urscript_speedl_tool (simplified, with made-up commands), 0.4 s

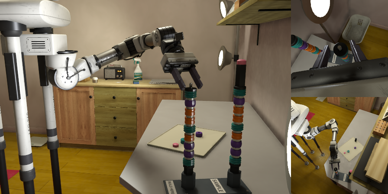R 140 145 855, 31 67 -67, -91 0 -42, 53. Base. Camera 499, 0 21 98, 100 1 0

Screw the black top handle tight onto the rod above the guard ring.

speedl(in_tool([-0.056, -0.003, -0.084, 0.01, 0.00, -0.01]), a=5)
rq_move(133)
set_base([0.000, 0.000, 0.000])
